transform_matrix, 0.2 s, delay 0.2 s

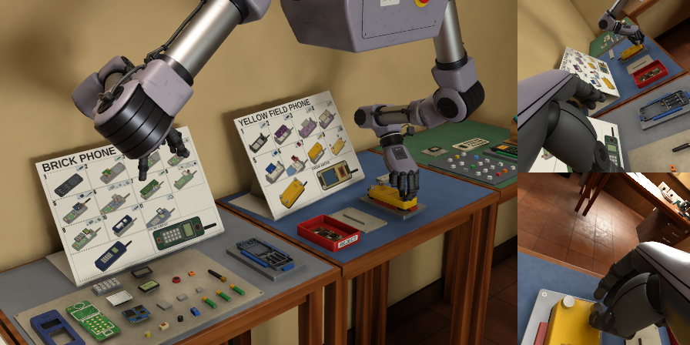R 188 -393 60, 0 0 -100, -94 34 0, 14, tips 15 33 125, 22 62 125, 5 62 125, -11 40 66, -27 38 60. L 320 281 289, 0 -17 -98, -18 97 -17, 96, tips 15 12 123, 26 -105 124, 5 -106 125, -16 -106 122, -40 -102 103. Base. Camera -832 924 767, 73 -58 -36, -63 -78 -3
right matrix: -0.337 -0.941 0.001 0.188 -0.941 0.337 -0.002 -0.393 0.001 -0.001 -1.000 0.060; gripper: 0.014; thumb: 0.015 0.033 0.125; index: 0.022 0.062 0.125; middle: 0.005 0.062 0.125; ring: -0.011 0.040 0.066; little: -0.027 0.038 0.060
left matrix: -0.984 -0.177 -0.003 0.320 -0.174 0.970 -0.173 0.281 0.033 -0.169 -0.985 0.289; gripper: 0.096; thumb: 0.015 0.012 0.123; index: 0.026 -0.105 0.124; middle: 0.005 -0.106 0.125; ring: -0.016 -0.106 0.122; little: -0.040 -0.102 0.103
base: 0.000 0.000 0.000

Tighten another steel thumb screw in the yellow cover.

right matrix: -0.354 -0.935 0.001 0.187 -0.935 0.354 -0.003 -0.393 0.002 -0.002 -1.000 0.057; gripper: 0.005; thumb: 0.015 0.035 0.124; index: 0.022 0.057 0.125; middle: 0.005 0.054 0.125; ring: -0.012 0.040 0.065; little: -0.027 0.037 0.060
